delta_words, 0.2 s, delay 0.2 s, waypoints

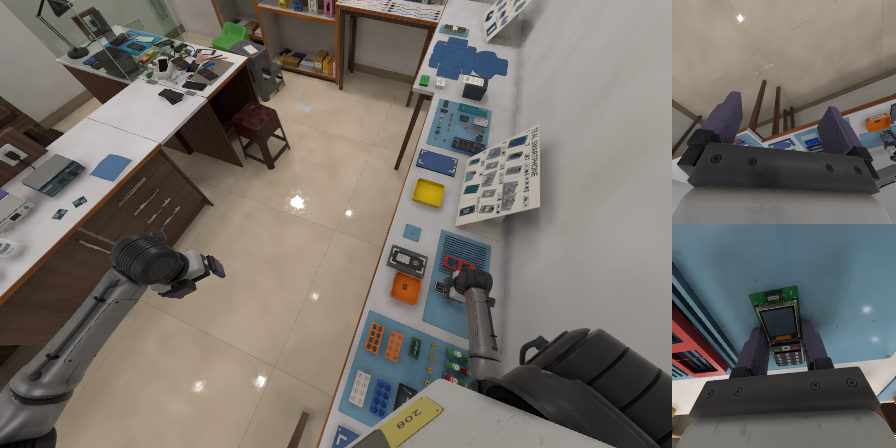R 432 877 156, 0 100 0, -38 0 -93, 42. L -340 561 125, 0 100 0, 88 0 48, 94. Base. Camera 889, 0 89 45, 100 0 0

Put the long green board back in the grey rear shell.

R left 10 up 20 away 10 tipaway 0 close 4 L down 1
